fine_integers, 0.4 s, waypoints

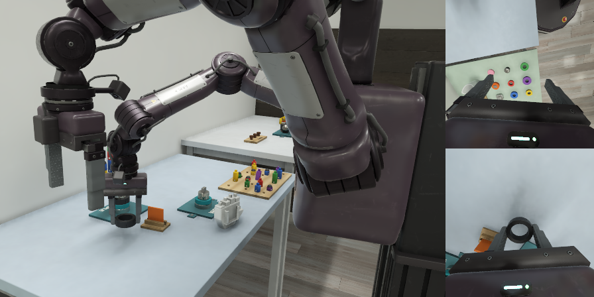R 573 -31 49, 0 0 -100, 88 47 0, 52. L 444 311 270, 0 -1 -100, -91 41 0, 110. Base. Camera 98 725 466, 27 -93 -24, -96 -29 5
57299,-3118,4869,-16120,-26957,-5,5249,44411,31105,26976,17038,-26362,65,11000,0,0,0

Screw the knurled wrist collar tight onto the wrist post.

55811,-6001,15921,-19113,-24958,-14,4300,44350,31105,27002,17044,-26371,55,11000,-16,3,3
